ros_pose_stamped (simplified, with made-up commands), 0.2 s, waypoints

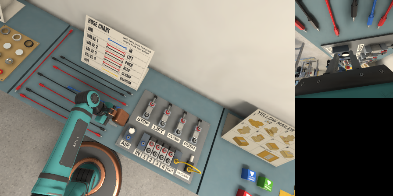R 449 87 94, 18 -62 -76, 95 32 -5, 33. Base. Camera 369 -26 961, 33 9 -94, 68 -72 17
pose: {position: {x: 0.4492, y: 0.0870, z: 0.0937}, orientation: {x: 0.540, y: 0.768, z: -0.218, w: 0.268}}
gripper: {position: 0.0328}
base: {forward: 0.0000, left: 0.0000, turn_left: 0.000}

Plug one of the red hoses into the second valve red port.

pose: {position: {x: 0.4301, y: 0.1034, z: 0.0769}, orientation: {x: 0.564, y: 0.751, z: -0.208, w: 0.274}}
base: {forward: 0.0000, left: -0.0001, turn_left: 0.000}
